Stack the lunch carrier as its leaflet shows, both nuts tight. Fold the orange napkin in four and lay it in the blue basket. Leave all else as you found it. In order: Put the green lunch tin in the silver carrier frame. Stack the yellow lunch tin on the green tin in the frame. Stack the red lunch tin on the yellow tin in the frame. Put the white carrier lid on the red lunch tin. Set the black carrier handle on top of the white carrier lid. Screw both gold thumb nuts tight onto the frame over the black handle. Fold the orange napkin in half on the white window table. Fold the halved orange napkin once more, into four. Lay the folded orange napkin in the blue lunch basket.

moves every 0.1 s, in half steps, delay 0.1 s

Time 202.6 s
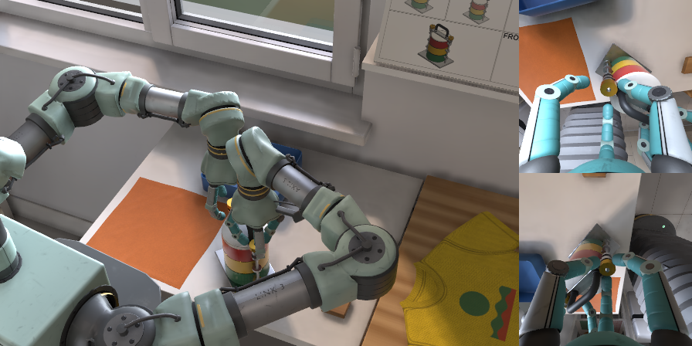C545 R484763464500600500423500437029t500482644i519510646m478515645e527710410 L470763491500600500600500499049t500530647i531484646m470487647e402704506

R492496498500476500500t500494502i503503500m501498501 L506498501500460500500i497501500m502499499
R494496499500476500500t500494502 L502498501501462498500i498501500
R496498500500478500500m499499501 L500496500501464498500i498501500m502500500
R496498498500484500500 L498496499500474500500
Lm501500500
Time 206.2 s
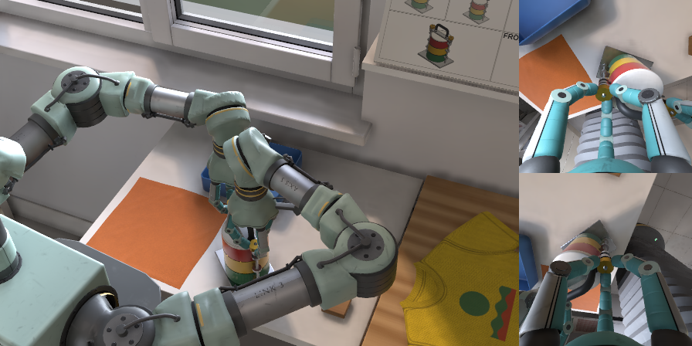C545 R484763464500600500437500422020t500482646i516509646m485509646e527709410 L472763492499600500592501461019t500515646i515488646m484494646e403702504

hold
Ri486493493m512493494
hold
Lt499487493i485517489m522502489
Lt499490495i488513492m515505493
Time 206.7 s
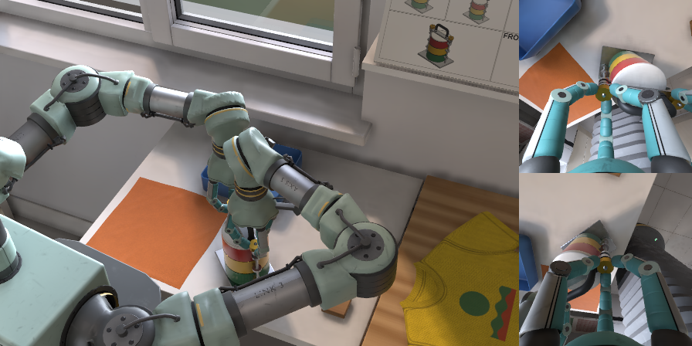C545 R484763464500600500437500422020t500482646i516510646m485509646e527709410 L472763491500600500588500453019t500515646i516488646m485493646e403701504

L497496501500496500500t500497499i496505498m506501498
L497496501500484500500t500501500i500499500m499500500e504512500
L497496501500448500500t500502500i502499500m498499500
L498498499500410500500t500503500i503498500m498498500
L498498499500382500500t500504500i504498500m497498500
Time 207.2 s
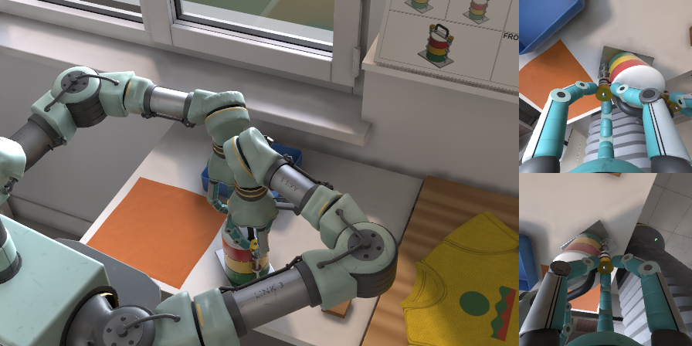C545 R484763464500600499437500422020t500482646i516510646m485509646e527709410 L472763492500600500596500471023t500518646i517488646m482492647e403703505

L496498498500380500500t500506500i503499500m497497500
L496498498500416500500i502501500
Lm499498500
L498496499500488500500m499499500
L496498498500498500500m498500500
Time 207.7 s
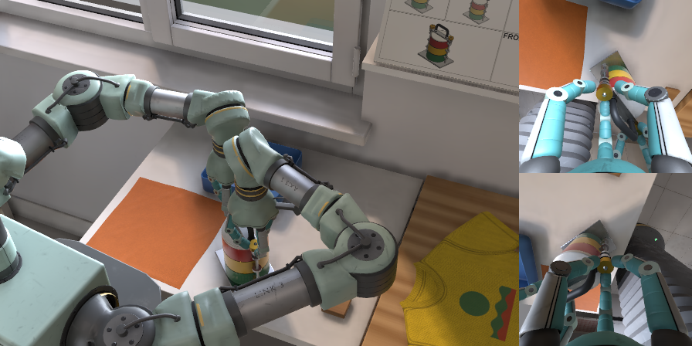C545 R484763464500600499437500422020t500482646i516510646m485509646e527709410 L472763492500600500594500535032t500524646i521487647m480488647e403705505

Lm498500500
L496498498
Lt500497500i497502500m503503500
Lt500496500i496503500m504503500
L496498498500502500500t500496500i496503500m504503500
Lt500496500i496503500m505503500
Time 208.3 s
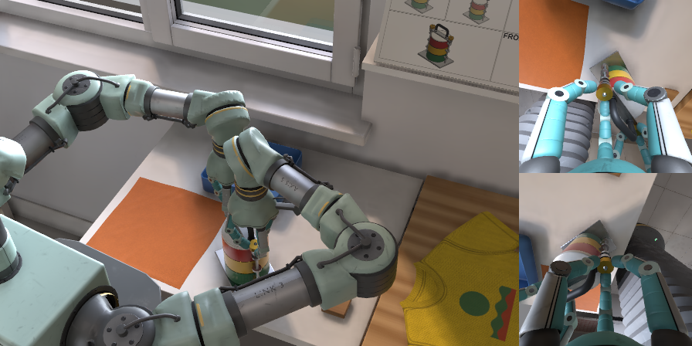C545 R484763464500600500437500422020t500482646i516510646m485509646e527709410 L472763492500600499594501535028t500521646i519489647m481488647e403705505

L498498499500508500500t500496501i500500499m505503500
L498498499500528500500t500496501i501500500m505504500
L498498499501554498500t500499500i498501499m501502499
L498498499501576498500t500495497i490507496m508505496
L498498499501588498500t500490494i484511492m514507492
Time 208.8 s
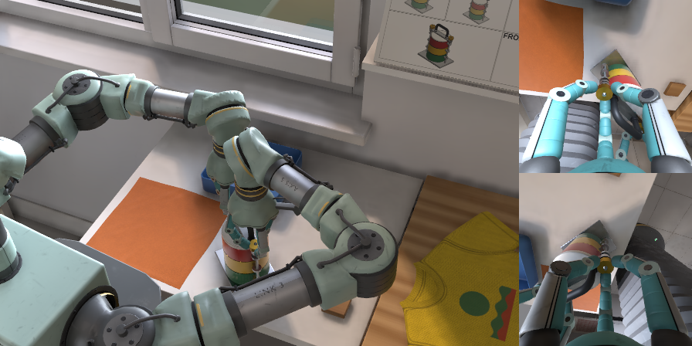C545 R484763464500600500437500422020t500482646i516510646m485509646e527709410 L472763492500600500599500514023t500518647i518488647m484491647e403704505

Rt499511495i486493493 L498498499500592500500m515506492e504496495
L496496498500588500500m516504492
L496496498500560500500i488513493m516502493
Lt500491496i487516491m519501492
L497496501500508500500t500490495i486518490m521500491
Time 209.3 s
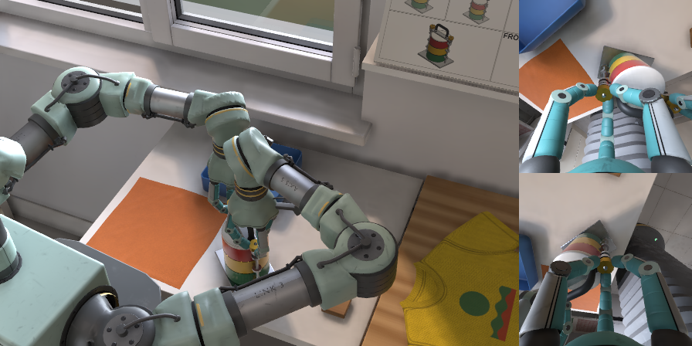C545 R484763464500600500437500422020t500482646i516510646m485509646e527709410 L472763492499600500589501455019t500516645i514486646m484496646e403702504

Lt500488494i485520488m522500489
Lm523499489
Lt500491496i486512492m516503492
L497496501501496498500t500497499i496505498m506500498
L497496501501484498500t500501500i500499500m499500500
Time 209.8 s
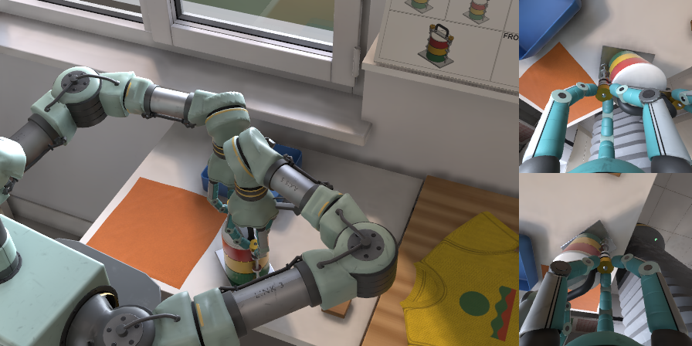C545 R484763464500600500437500422020t500482646i516510646m485509646e527709410 L472763492499600500588501453018t500516645i514487646m484496646e403702504

L498496499500448500500t500502500i502499500m498499500
L498496499500410500500t500503500i503499500m498498500
L498496499500384500500t500504500i504498500m497498500
L496498498500380500500t500505500i505500500m496495500
L496498498500416500500i504501500m497494500
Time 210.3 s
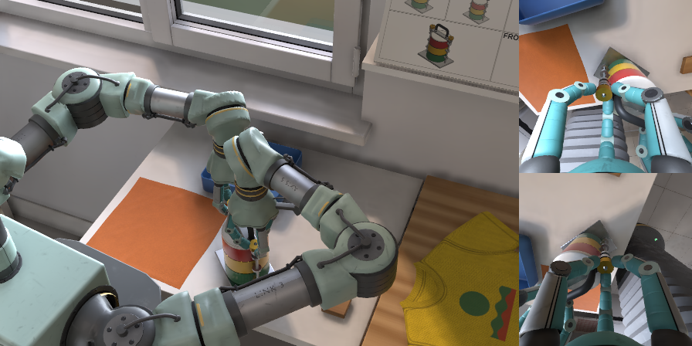C545 R484763464500600499437500422020t500482646i516510646m485509646e527709410 L472763492500600500600500508028t500520646i518485647m480493646e403704505

L496498498500458500500t500503501i502503500m498495500
hold
hold
hold
Lt500495500i496503500m503503500
L496498498500502500500
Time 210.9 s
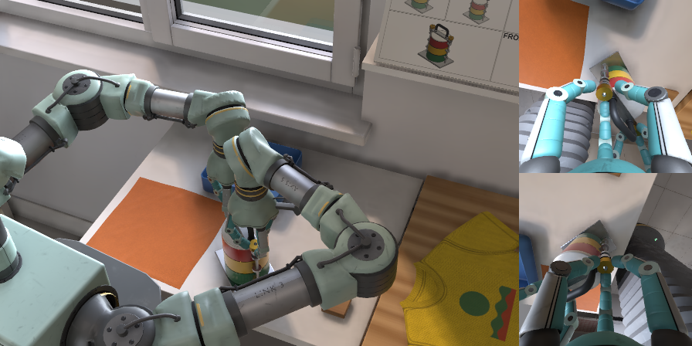C545 R484763464500600499437500422020t500482646i516510646m485509646e527709410 L472763492500600500593500536033t500524647i521487647m478487646e403704505

Lt500495500i496503500m504503500
L496498498500508500500t500495500i495503500m504503500
L498498499500528500500t500495500i499500500m504503500e501504498
Rt499510495m512494494 L498498499500554500500t500500499m504503500
L498498499498576499500t500501499i501500499m505503500
